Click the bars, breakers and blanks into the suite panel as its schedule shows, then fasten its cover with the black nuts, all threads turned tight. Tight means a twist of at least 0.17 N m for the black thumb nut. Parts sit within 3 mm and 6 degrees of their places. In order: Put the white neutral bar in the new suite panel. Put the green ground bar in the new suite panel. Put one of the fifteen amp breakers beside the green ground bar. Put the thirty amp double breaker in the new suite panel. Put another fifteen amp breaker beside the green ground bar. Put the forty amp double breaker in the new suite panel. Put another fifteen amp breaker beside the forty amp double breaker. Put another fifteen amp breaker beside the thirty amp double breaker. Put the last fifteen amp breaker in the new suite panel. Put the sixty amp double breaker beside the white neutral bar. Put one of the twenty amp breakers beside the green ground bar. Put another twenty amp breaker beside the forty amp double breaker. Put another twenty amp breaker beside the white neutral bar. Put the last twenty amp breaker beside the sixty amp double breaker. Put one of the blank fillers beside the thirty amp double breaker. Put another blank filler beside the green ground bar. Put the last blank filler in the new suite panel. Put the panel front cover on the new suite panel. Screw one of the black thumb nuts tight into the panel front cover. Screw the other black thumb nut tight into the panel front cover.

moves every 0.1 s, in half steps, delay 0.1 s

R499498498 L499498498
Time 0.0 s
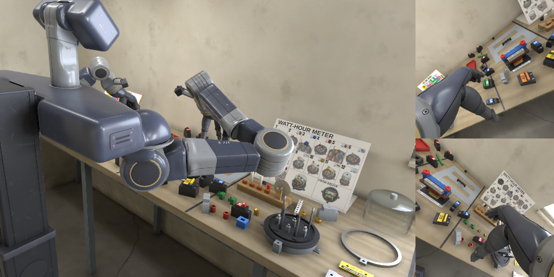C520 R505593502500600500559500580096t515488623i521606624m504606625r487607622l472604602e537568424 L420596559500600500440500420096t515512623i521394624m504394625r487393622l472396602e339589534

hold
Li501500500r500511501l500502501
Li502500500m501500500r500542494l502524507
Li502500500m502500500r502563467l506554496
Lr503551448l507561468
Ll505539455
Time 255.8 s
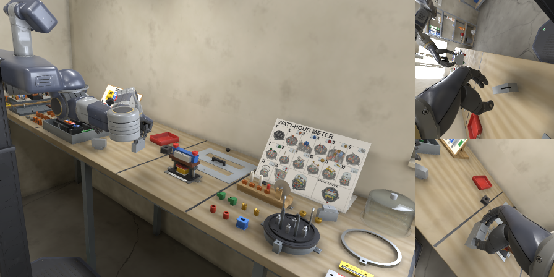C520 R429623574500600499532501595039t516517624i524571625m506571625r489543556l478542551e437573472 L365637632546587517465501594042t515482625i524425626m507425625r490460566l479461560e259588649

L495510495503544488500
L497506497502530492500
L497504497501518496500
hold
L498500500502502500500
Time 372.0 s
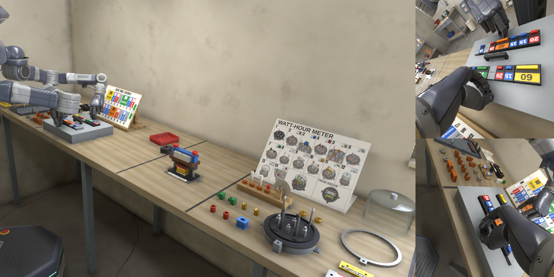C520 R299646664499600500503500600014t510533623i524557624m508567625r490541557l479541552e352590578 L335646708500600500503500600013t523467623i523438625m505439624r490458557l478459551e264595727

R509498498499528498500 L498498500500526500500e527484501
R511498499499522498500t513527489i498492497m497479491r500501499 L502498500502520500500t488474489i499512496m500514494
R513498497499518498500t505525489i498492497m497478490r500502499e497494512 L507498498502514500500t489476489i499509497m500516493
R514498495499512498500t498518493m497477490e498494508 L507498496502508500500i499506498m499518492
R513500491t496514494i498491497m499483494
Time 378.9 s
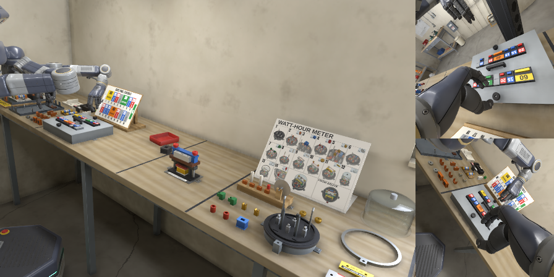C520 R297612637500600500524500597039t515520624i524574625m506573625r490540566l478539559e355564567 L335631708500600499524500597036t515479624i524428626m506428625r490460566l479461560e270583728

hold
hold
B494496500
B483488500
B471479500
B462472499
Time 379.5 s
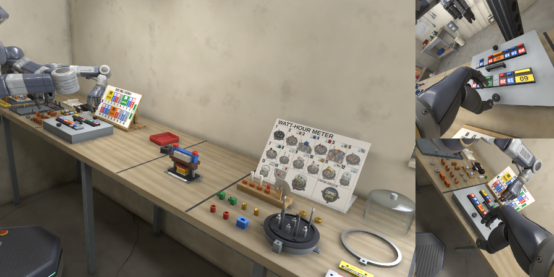C520 R295613636499600499524501597039t515520624i524574625m506573625r490540566l478539559e353564565 L334632706500600499524501597036t515479624i524428626m506428625r490460566l479461560e268583725

B457468499
B459469500
B467475500
B478484500
L506506508500500502500 B491493500
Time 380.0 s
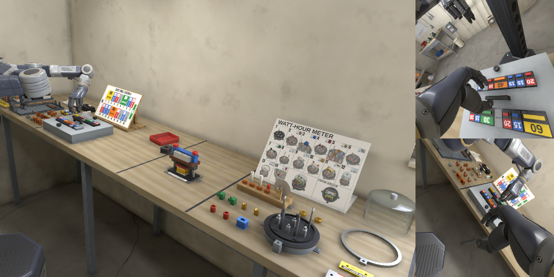C520 R277612613500600500524500597039t515520624i524574625m506573625r490540566l478539559e337564544 L316630683501600500524500597036t515479624i524428626m506428625r490460566l479461560e252583705

hold
hold
L500500500
hold
hold
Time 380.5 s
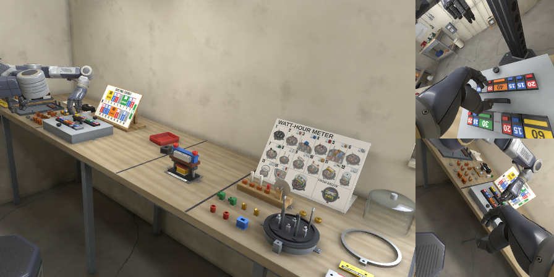C520 R277613613499600499524501597039t515520624i524574625m506573625r490540566l478539559e335565542 L316632683500600500524501597036t515479624i524428626m506428625r490460566l479461560e251583702

hold
hold
hold
hold
L491494496t500504500i500496500m500496500
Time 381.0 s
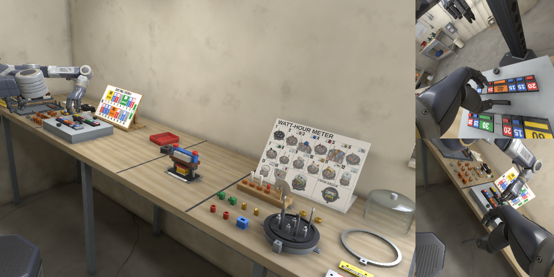C520 R276612612500600500524500597039t515520624i524574625m506573625r490540566l478539559e335564542 L315631682500600500524500597036t515479624i524428626m506428625r490460566l479461560e250583702

L479486495t500513500i500488500m500488500
L456470493t500519500i500481500m500481500e461476509
L434456491e437460511
L416446489m500492500e421456509
L410442488e415444501
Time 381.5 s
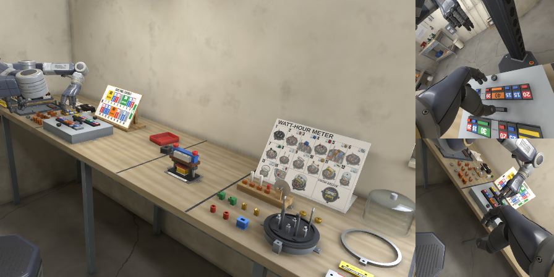C520 R276612612500600500524500597039t515520624i524574625m506573625r490540566l478539559e335564542 L307626682500600500524500597070t515495625i524410626m506410625r490460566l479461560e241579704

L410442488e419446494
L416446489e424462489
L432456491
L450466493
L470480495
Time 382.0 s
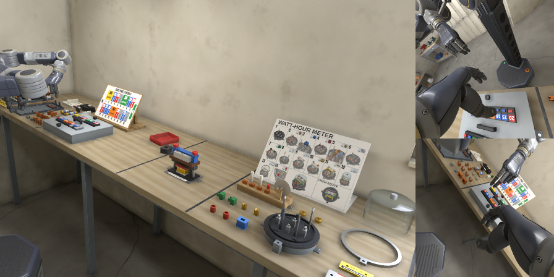C520 R276612612500600500524500597039t515520624i524574625m506573625r490540566l478539559e335564542 L284611679501600500524500597075t515498624i524408626m507408625r490460566l479461560e219567702

L484490496
hold
hold
hold
hold
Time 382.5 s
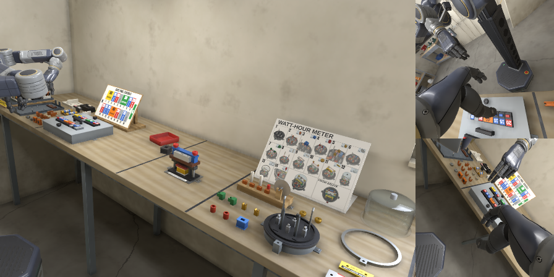C520 R276612612500600500524500597039t515520624i524574625m506573625r490540566l478539559e335565542 L280609679500600500524500597075t515498624i524408626m507408625r490460566l479461560e216567701

hold
hold
hold
hold
hold
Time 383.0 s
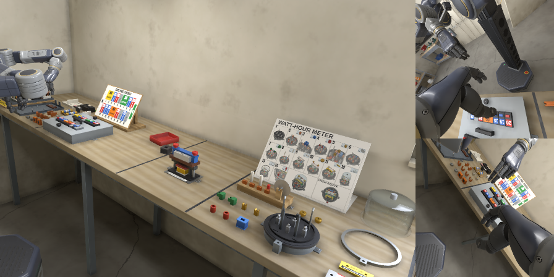C520 R276612612500600500524500597039t515520624i524574625m506573625r490540566l478539559e335565542 L280609679500600500524500597075t515498624i524408626m507408625r490460566l479461560e216567701

done
